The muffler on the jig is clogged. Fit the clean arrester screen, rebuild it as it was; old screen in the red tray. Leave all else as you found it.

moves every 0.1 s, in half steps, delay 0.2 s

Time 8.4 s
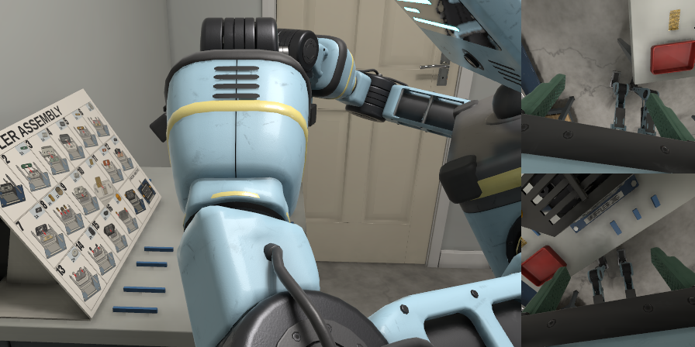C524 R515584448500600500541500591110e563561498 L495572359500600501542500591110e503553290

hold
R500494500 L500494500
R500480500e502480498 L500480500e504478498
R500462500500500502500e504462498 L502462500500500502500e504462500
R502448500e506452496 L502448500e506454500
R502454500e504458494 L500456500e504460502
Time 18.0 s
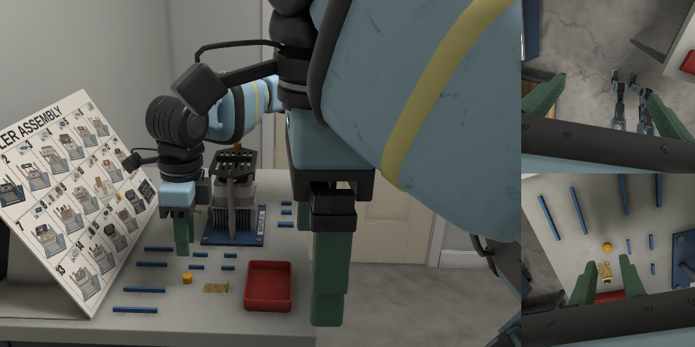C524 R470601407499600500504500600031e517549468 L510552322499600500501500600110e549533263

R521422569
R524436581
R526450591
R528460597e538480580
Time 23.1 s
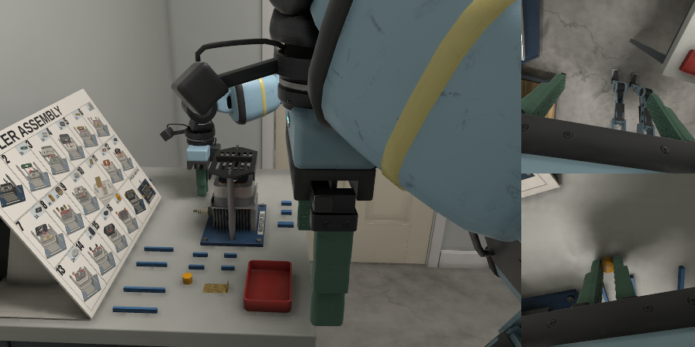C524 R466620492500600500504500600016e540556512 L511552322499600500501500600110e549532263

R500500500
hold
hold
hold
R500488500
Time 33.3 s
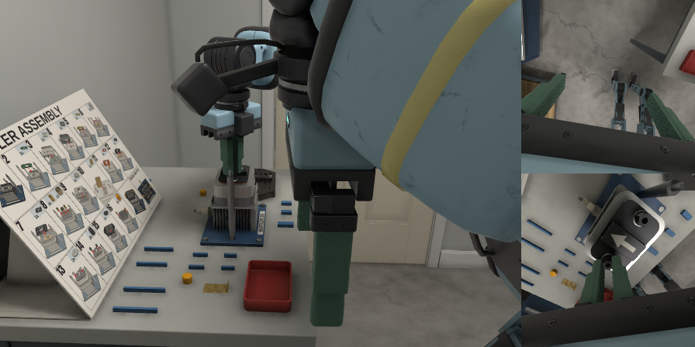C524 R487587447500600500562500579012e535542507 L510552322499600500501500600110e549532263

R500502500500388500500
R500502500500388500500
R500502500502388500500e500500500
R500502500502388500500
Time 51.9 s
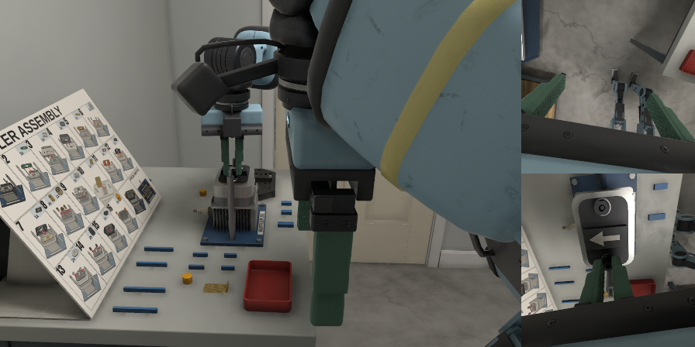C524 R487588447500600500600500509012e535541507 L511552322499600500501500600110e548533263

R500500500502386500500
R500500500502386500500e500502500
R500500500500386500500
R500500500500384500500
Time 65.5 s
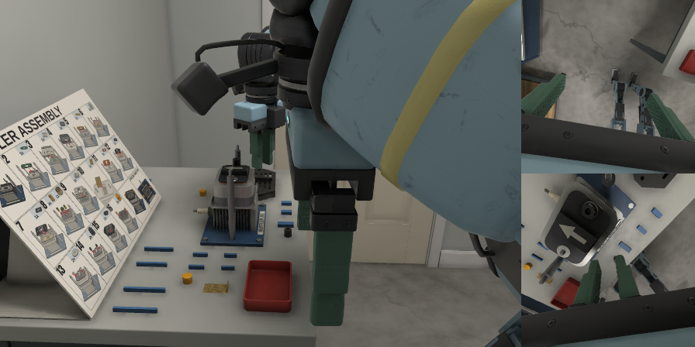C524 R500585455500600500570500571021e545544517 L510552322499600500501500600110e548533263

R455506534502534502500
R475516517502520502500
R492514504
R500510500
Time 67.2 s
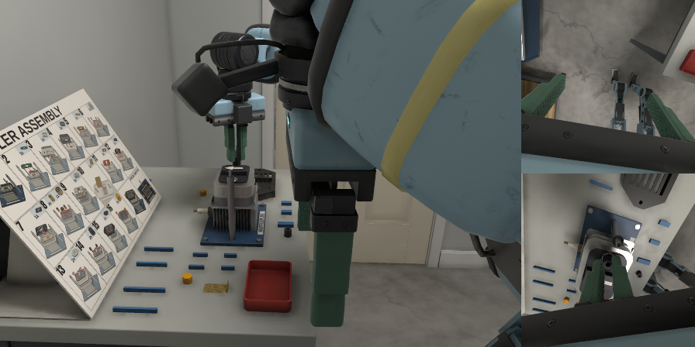C524 R488587464500600500586500551012e544544517 L511552322499600500501500600110e548533263

R500506502502380500500
R500506502500378500500
R500506502502378500500e500502500
R500506502502378500500
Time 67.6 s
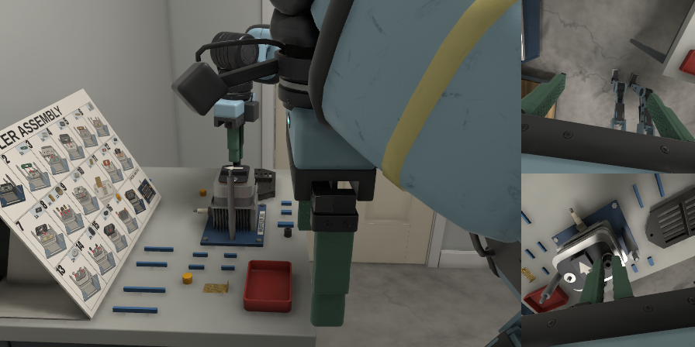C524 R488587464500600500520500598012e544544516 L511552322499600500501500600110e549533263

R500506502502380500500
R500506502502380500500e500502500
R500506502502378500500
R500506502502380500500
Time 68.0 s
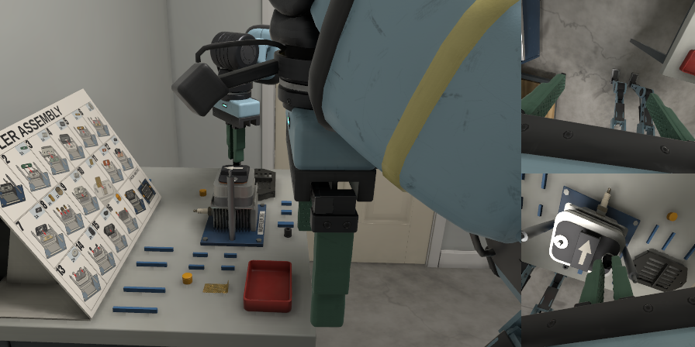C524 R488587464500600499436500577012e544545517 L511552322499600500501500600110e549532263

R500506502502380500500
R500506502502378500500e500500500
R500506502502378500500
R500506502502380500500
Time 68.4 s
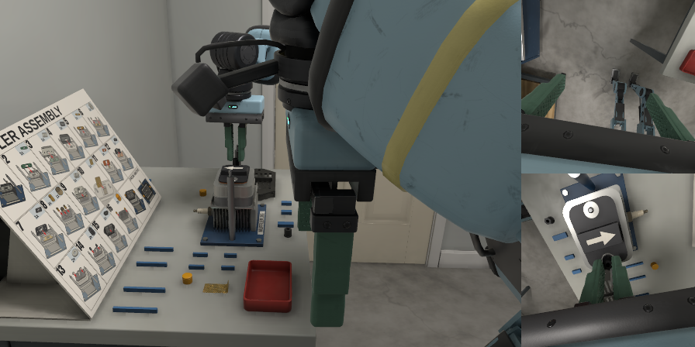C524 R488587464500600499400500500012e544546516 L511552322499600500501500600110e549532263

R500506502502380500500e500502500
R500506502502378500500
R500506502502378500500
R500506502502380500500e502502502
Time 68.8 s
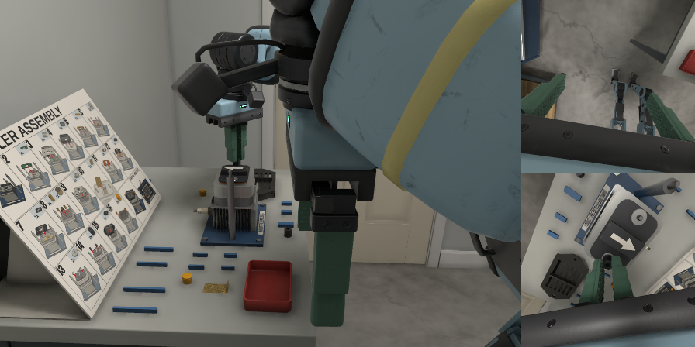C524 R488587464500600500437500423012e544545516 L511552322499600500501500600110e549532263

R500506502500382500500
R500506502500390500500
R500506502500404500500
R500506502502432500500
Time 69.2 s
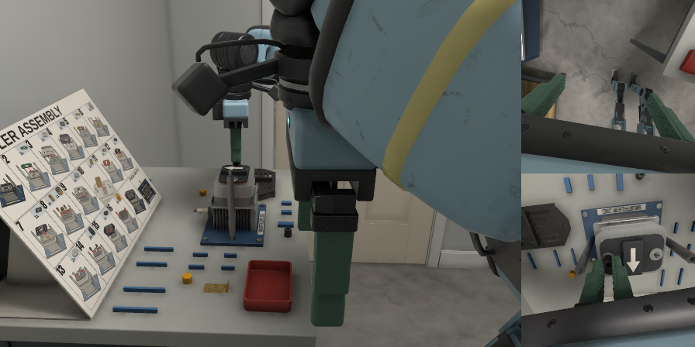C524 R488587464500600500518500402012e544546516 L511552322499600500501500600110e549532263

R500506502502460500515e502496502
R500506502500480500508
hold
hold
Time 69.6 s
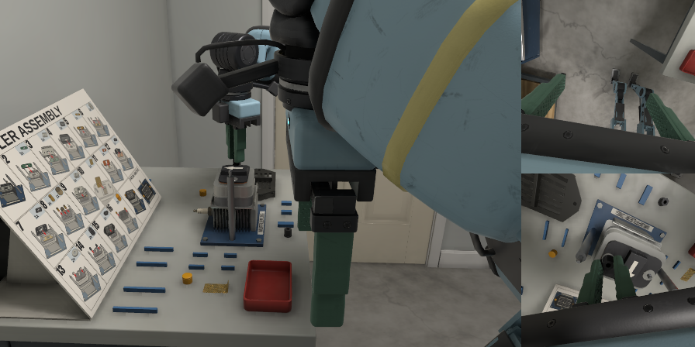C524 R488587464500600500558500418023e544546516 L511552322499600500501500600110e549532263

hold
hold
R500500500500548500500
R500500500500594500500
R500500498500614500500e500496500
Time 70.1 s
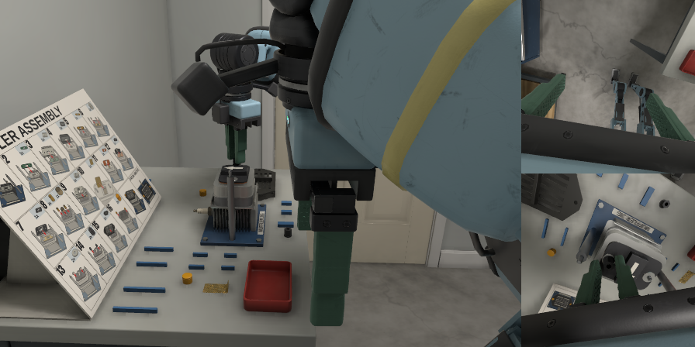C524 R488587464500600500556500417020e544546516 L511552322499600500501500600110e549532263

R500500498500614500500
R500500500498616500500
R500500500498616500500
R500500500500614500500e500494500
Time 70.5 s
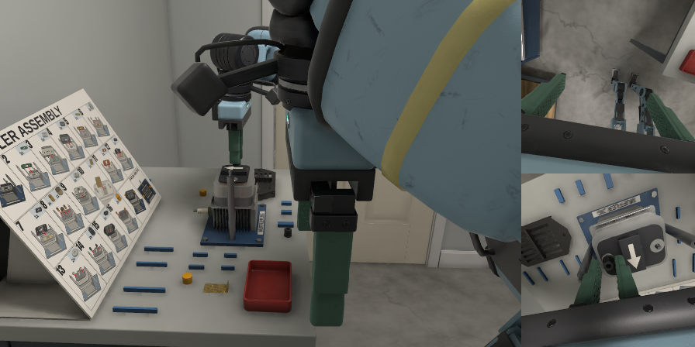C524 R488587464500600500476500403020e544546516 L511552322499600500501500600110e549532263

R500500500500614498500
R500500500498616500500
R500500500498616500500
R500500500500616500500e500494500
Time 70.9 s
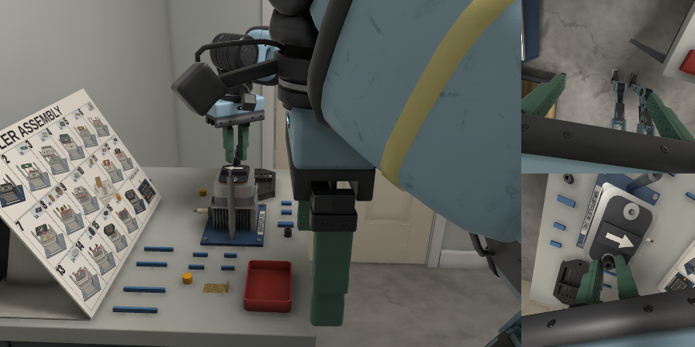C524 R488587464500600500411500454020e544545516 L511552322499600500501500600110e549533263

R500500500500616498500
R500500500498614500500
R500502500498614500500e502498502
R500500500500614500500
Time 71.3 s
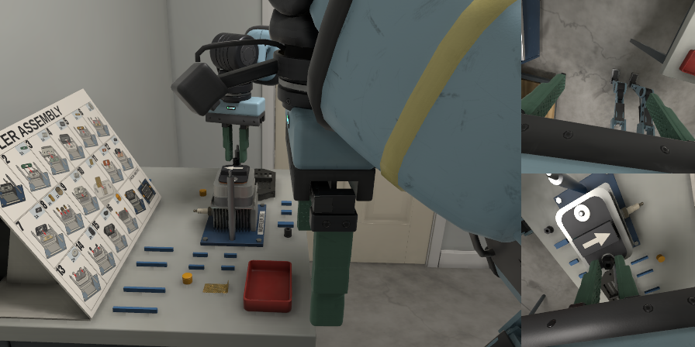C524 R488587464500600500407500537020e544545516 L511552322499600500501500600110e548533263

R498498500500616500500
R500500500498616500500e500498500
R500502500498616500500
R500500500498614500500
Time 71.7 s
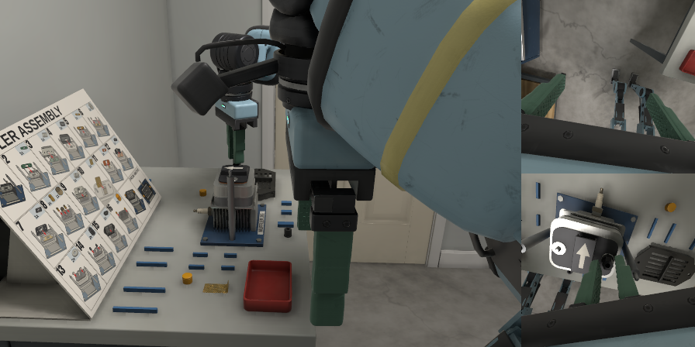C524 R488587464500600500467500594020e544545516 L511552322499600500501500600110e548533263

R500500500498614500500e500496500
R500500500500616498500
R500500500500616498500
R500500500498614500500e502496502
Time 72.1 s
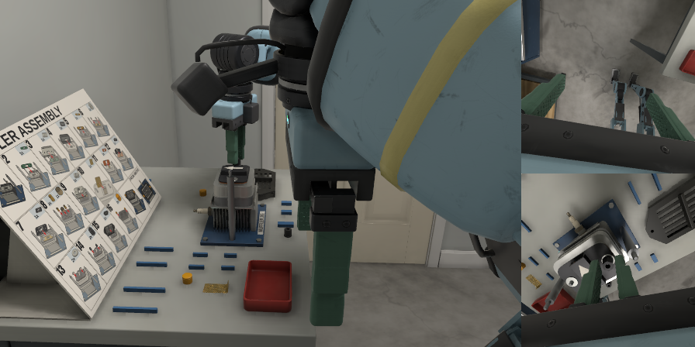C524 R488588464500600500549500587020e544544517 L511552322499600500501500600110e548533263

R500500500498616500500
R500500500500612500480
R500500500500578500500
R500500500500532500500
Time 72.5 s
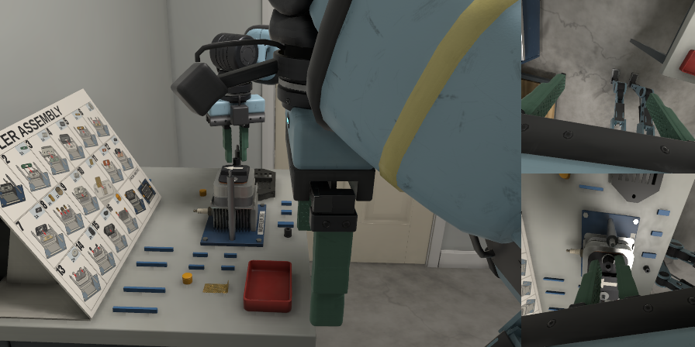C524 R488587464500600500598500520020e544544517 L511552322499600500501500600110e548533264

hold
hold
hold
R500500500500452500500e502494500
R500500500500406500500
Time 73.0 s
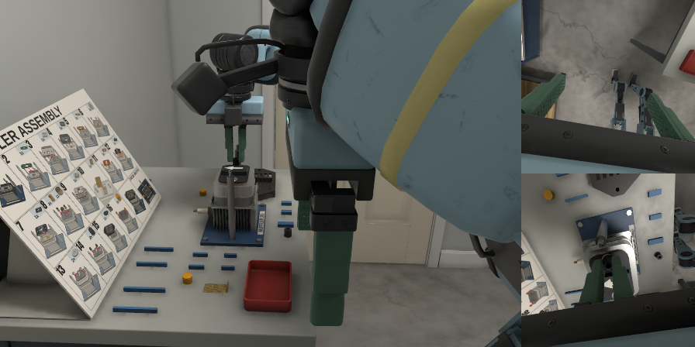C524 R488587464500600500600500496012e544544516 L511552322499600500501500600110e548533264

R500500500500386500500
R500500500500384500500
R500500500500384500500e500500500
R500500500502384502500
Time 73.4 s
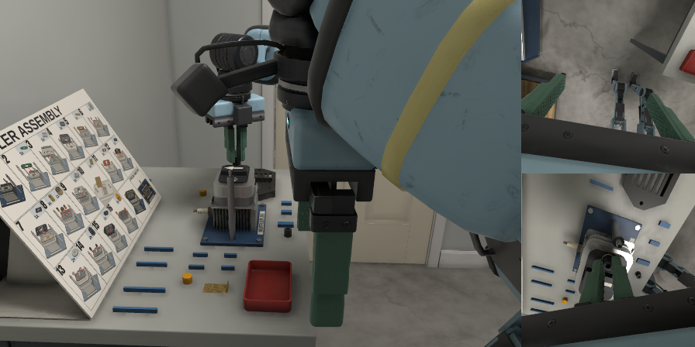C524 R488587464500600500581500558012e544544516 L510552322500600500501500600110e549532263

R500500500502386502500
R500500500502384500500
R502500500502384500500e500496500
R502500502502384500500
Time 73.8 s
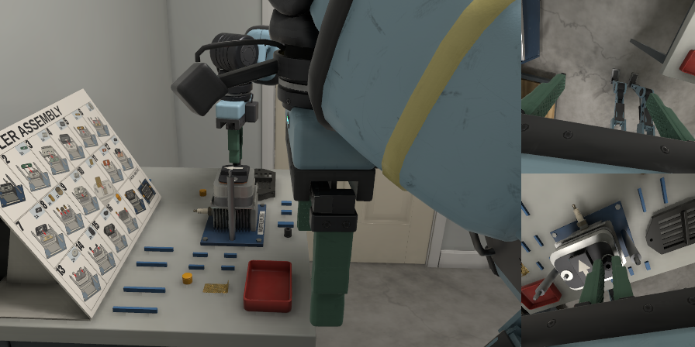C524 R488587464500600500510500600012e544545516 L510552322499600500501500600110e549532263

R502500502502384500500
R500500502502386500500
R500502502502384500500e500496500
R500502502502384500500
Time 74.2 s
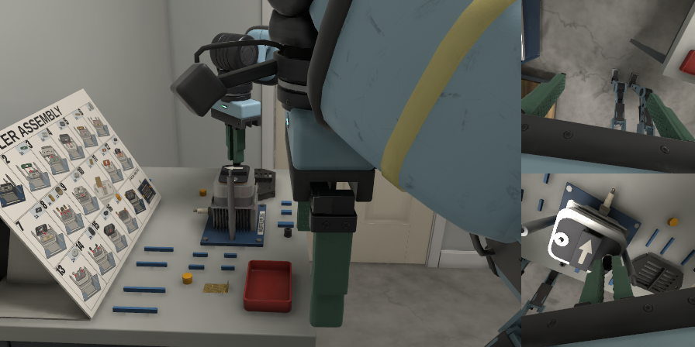C524 R488587464500600499431500572012e544545516 L510552322499600500501500600110e549532263

R500502502502384500500
R500502502502384502500
R500502502502386502500
R500502502502386502500e502498502
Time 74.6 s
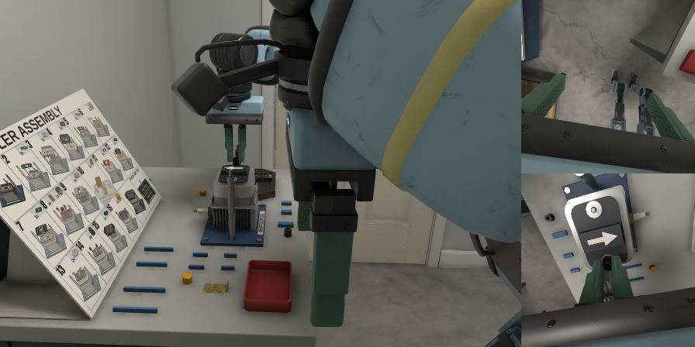C524 R488587464501600499400500495012e544545516 L511552322499600500501500600110e549532263

R500502502502384500500
R500502502502384500500
R498502502502384500500
R498502502500384502500e502498502
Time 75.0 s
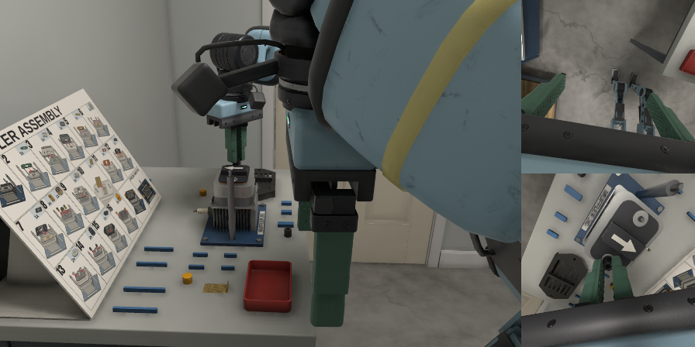C524 R488587464500600500438500422012e544545516 L511552322499600500501500600110e549532263

R498502502500386502500
R498502502502394502500
R498502502502406500500
R498502500502432500500
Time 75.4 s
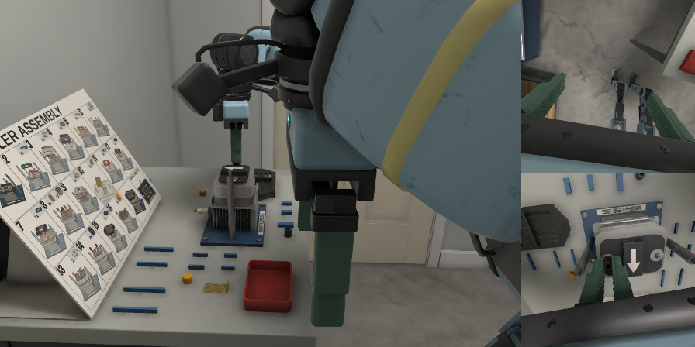C524 R488587464500600500518500402012e544546516 L511552322499600500501500600110e549532263

R498502500500458500514
R498502500500480500508
hold
R500500500
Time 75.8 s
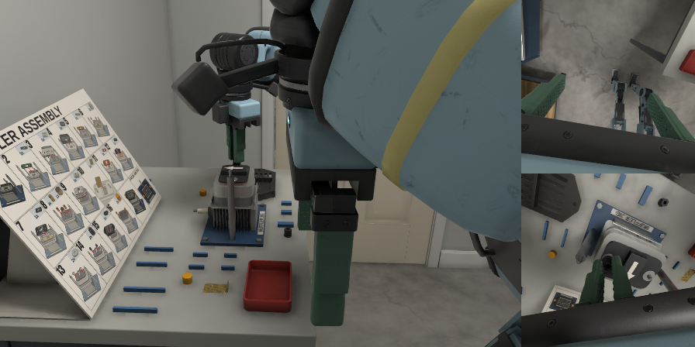C524 R488587464500600500558500419019e543547516 L511552322499600500501500600110e549532263

R500500500500500502500
hold
hold
R500500500500548500500e500492500
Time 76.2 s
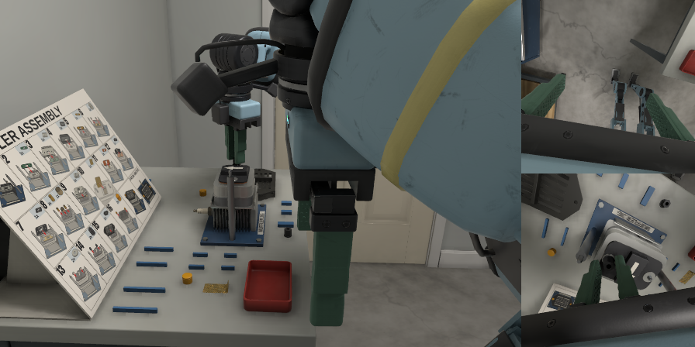C524 R488588464500600500559500419020e543547516 L511552322499600500501500600110e549532263

R500500500498594500500
R502498500498614500500
R502500500498616498500e500496500
R500500500500616498500
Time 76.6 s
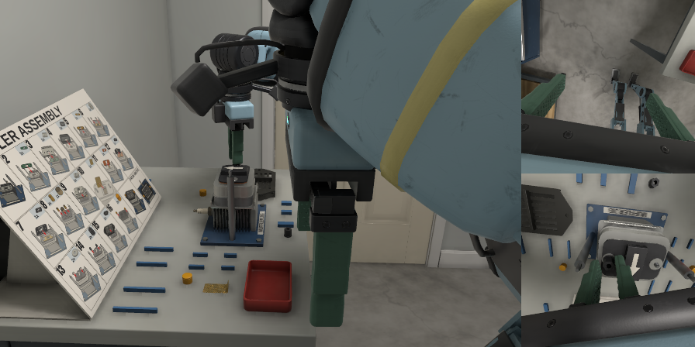C524 R488588464499600500519500402020e544546516 L510552322499600500501500600110e549533263

R498500500500616500500
R500500498500614500500
R500500500498614500500e502496502
R500500500498616500500
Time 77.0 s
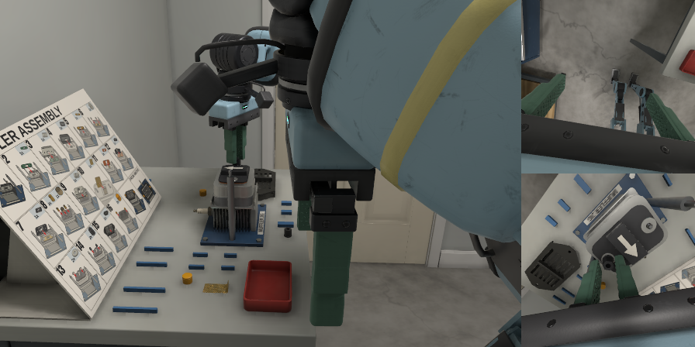C524 R488587464500600500438500422020e544546516 L510552322499600500501500600110e548533263

R500500500500616500500
R500500500500614498500e498498498
R500500500498614500500
R500500500498616500500
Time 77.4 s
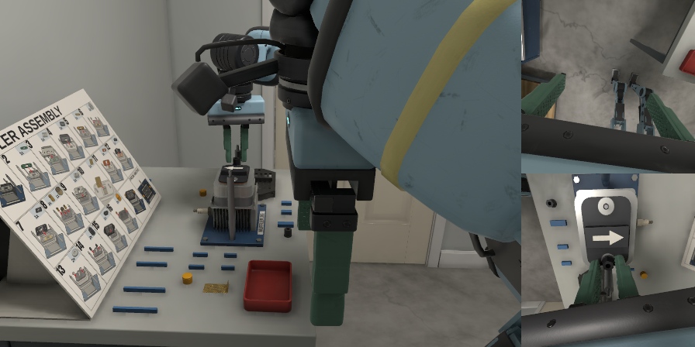C524 R488588464500600500400500495020e544546516 L511552322499600500501500600110e548533263

R500502500500616498500e500496500
R500498500500616498500
R500498500500616500500
R500500500498614500500e502498502
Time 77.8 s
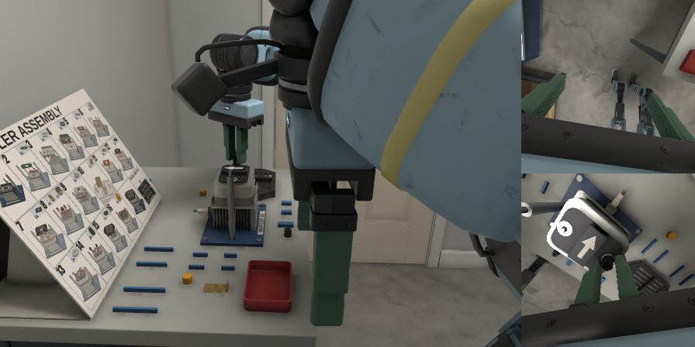C524 R488587464500600500431500572020e544545516 L511552322499600500501500600110e548533263

R500502500498614500500
R500500500500616500500
R500500500500616500500e500496500
R500500500498616500500
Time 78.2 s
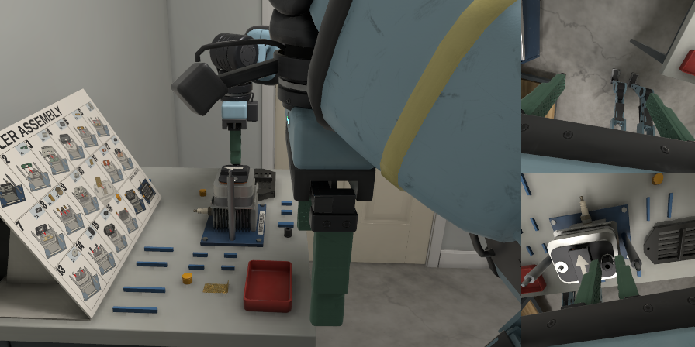C524 R488587464500600500498500600020e544545517 L511552322499600500501500600110e548533263

R500500500498614500500
R500500500500614500500e500498500
R500500500500616500500
R500500500498614500480e502496502
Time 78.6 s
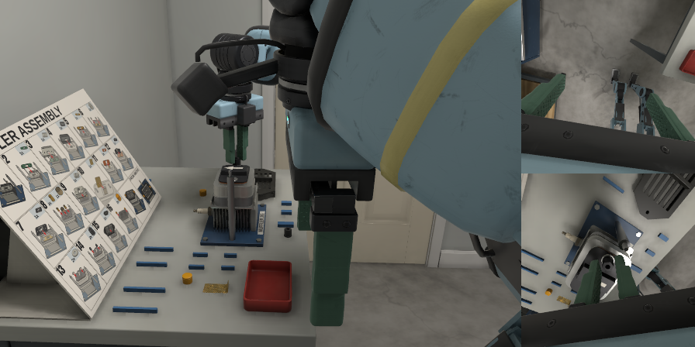C524 R488588464500600500581500559020e544545517 L511552322499600500501500600110e548533263

R500500500498578500500
R500500500500532500500
hold
hold
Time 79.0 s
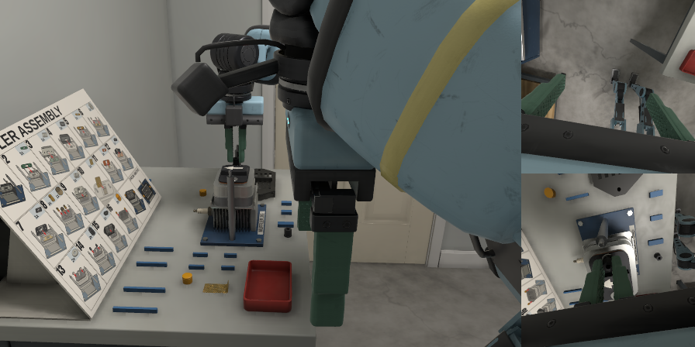C524 R488588464500600500600500496012e544544517 L511552322499600500501500600110e548533263

hold
R500500500500452500500
R500500500500404500500
R500500500500386500500e500500500
R500500500502386500500
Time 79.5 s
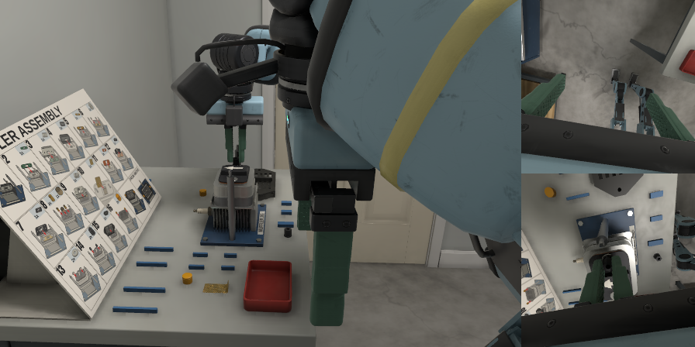C524 R488588464500600500600500500012e544544517 L511552322499600500501500600110e548533264

R500500500502386500500
R500500500502384500500e500500500
R500500500500384500500
R500500500500384500500
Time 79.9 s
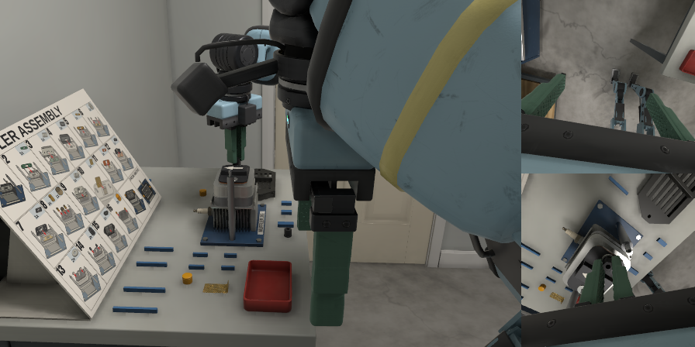C524 R488587464500600500559500581012e544545516 L510552322499600500501500600110e548533263

R500500502502386500500e500500500
R500500502502384502500
R500500502502384502500
R500500502502386500500e500500500
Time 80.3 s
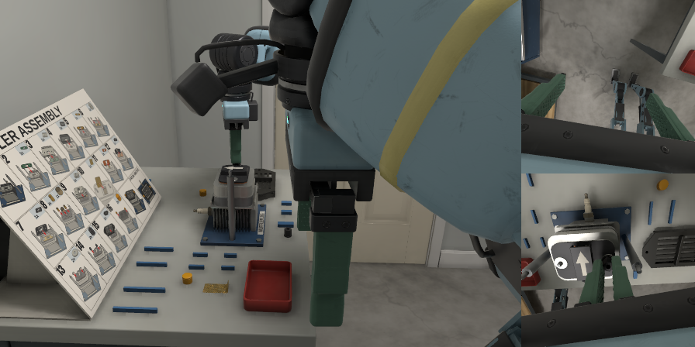C524 R488587464500600500478500597012e544545516 L510552322499600500501500600110e548533263

R500500502502386500500
R500500502502384500500
R500500502502384502500e500500500
R500500502502384502500
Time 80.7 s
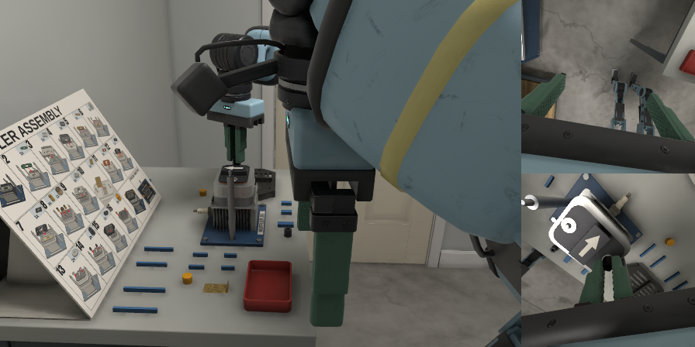C524 R488587464500600499412500548012e544545516 L511552322499600500501500600110e548533263

R500500502502384502500
R500500502502384500500e500500500
R500500502502384502500
R500500502502384502500
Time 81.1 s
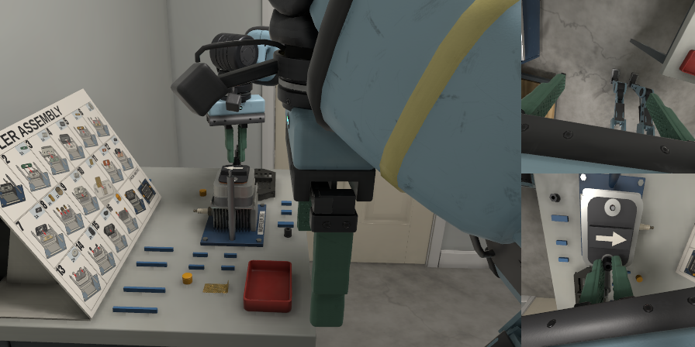C524 R488587464500600500407500464012e544546516 L511552322499600500501500600110e548533263

R500500502502384500500e500498500
R500500502502386500500
R498500502502386500500
R498500502500394500500e500500500
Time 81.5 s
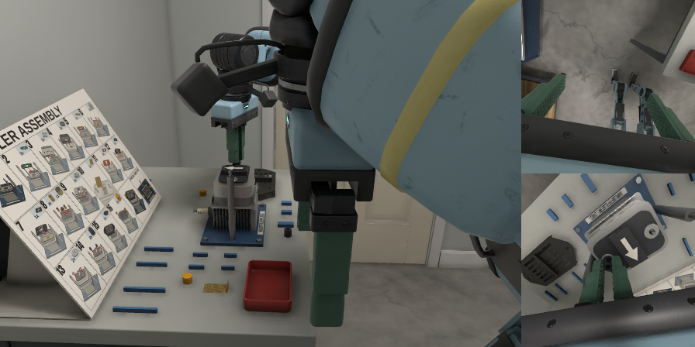C524 R488587464500600500466500406012e544546516 L511552322499600500501500600110e548533263

R498502502500406502500
R500502502500432502500
R500502500500458500514
R500502500502480500508
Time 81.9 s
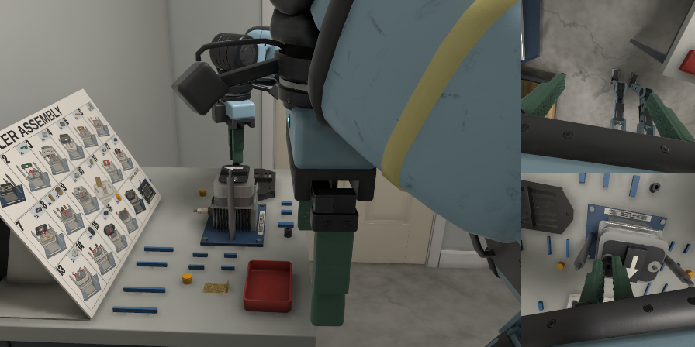C524 R488587464500600500542500409012e544546516 L511552322499600500501500600110e548533263

R500500500
R500498500500498500500
hold
hold
